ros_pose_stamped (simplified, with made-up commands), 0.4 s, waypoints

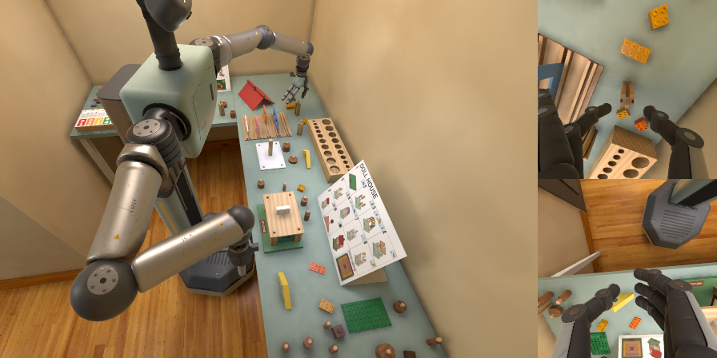R 297 -371 191, 0 0 -100, -25 97 0, 20, tips 0 -20 145, 23 18 146, 0 18 147, -23 18 146. L 451 722 131, 1 -1 -100, 78 63 0, 45, tips 0 32 145, 23 -102 130, 0 -30 147, -23 -103 129. Base. Camera 405 -679 1035, -5 63 -78, 99 11 2
right_pose: {position: {x: 0.2969, y: -0.3709, z: 0.1906}, orientation: {x: 0.127, y: -0.992, z: 0.001, w: 0.001}}
right_gripper: {position: 0.0198}
right_thumb: {thumb_x: 0.0000, thumb_y: -0.0197, thumb_z: 0.1449}
right_index: {index_x: 0.0230, index_y: 0.0179, index_z: 0.1465}
right_middle: {middle_x: 0.0000, middle_y: 0.0178, middle_z: 0.1466}
right_ring: {ring_x: -0.0230, ring_y: 0.0180, ring_z: 0.1465}
left_pose: {position: {x: 0.4515, y: 0.7222, z: 0.1309}, orientation: {x: 0.431, y: 0.902, z: -0.001, w: 0.004}}
left_gripper: {position: 0.0452}
left_thumb: {thumb_x: 0.0000, thumb_y: 0.0325, thumb_z: 0.1449}
left_index: {index_x: 0.0230, index_y: -0.1016, index_z: 0.1302}
left_middle: {middle_x: 0.0000, middle_y: -0.0304, middle_z: 0.1466}
left_ring: {ring_x: -0.0230, ring_y: -0.1027, ring_z: 0.1290}
base: {forward: 0.0000, left: 0.0000, turn_left: 0.000}

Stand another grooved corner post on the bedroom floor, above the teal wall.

right_pose: {position: {x: 0.2972, y: -0.3709, z: 0.1904}, orientation: {x: 0.127, y: -0.992, z: 0.000, w: 0.001}}
right_gripper: {position: 0.0206}
right_thumb: {thumb_x: 0.0000, thumb_y: -0.0203, thumb_z: 0.1443}
right_index: {index_x: 0.0230, index_y: 0.0177, index_z: 0.1465}
right_middle: {middle_x: 0.0000, middle_y: 0.0184, middle_z: 0.1466}
right_ring: {ring_x: -0.0230, ring_y: 0.0174, ring_z: 0.1464}
left_pose: {position: {x: 0.4531, y: 0.7186, z: 0.0863}, orientation: {x: 0.432, y: 0.902, z: -0.001, w: 0.004}}
left_gripper: {position: 0.0316}
left_thumb: {thumb_x: 0.0000, thumb_y: 0.0243, thumb_z: 0.1441}
left_index: {index_x: 0.0230, index_y: -0.1021, index_z: 0.1292}
left_middle: {middle_x: 0.0000, middle_y: -0.0201, middle_z: 0.1449}
left_ring: {ring_x: -0.0230, ring_y: -0.1016, ring_z: 0.1306}
base: {forward: 0.0001, left: -0.0001, turn_left: 0.000}
